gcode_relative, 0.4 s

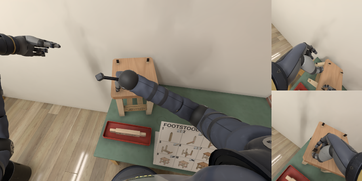R 543 -21 318, 9 25 -96, 98 -19 4, 10, tips 15 29 124, 15 65 126, 6 44 74, -10 40 66, -21 39 59. L 662 201 524, 22 -86 -45, -83 -41 38, 37, tips 15 -11 125, 15 -82 125, 6 -43 74, -10 -40 66, -21 -39 59. Base. Head -14 54. Camera 122 -17 843, 58 -14 -80, -24 -97 0

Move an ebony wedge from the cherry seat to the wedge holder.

T1 G91 G1 X0.0 Y0.0 Z0.0 A0.0 B0.0 C0.0 S0.0
T1 M100 (thumb) 0.1 4.6 0.0
T1 M100 (index) 1.2 -7.4 0.2
T2 G91 G1 X0.0 Y0.0 Z0.0 A0.0 B0.0 C0.0 S36.9
